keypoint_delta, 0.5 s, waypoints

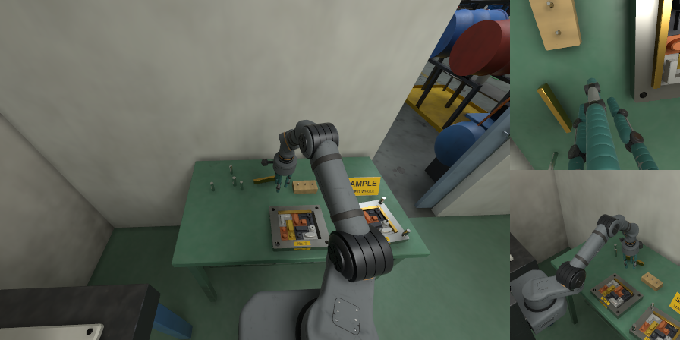R 125 787 655, -3 100 7, 59 7 -81, 41. Base. Camera 1696, 0 72 70, 100 0 0

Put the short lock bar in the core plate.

R440523580517492529477503511 B500500500
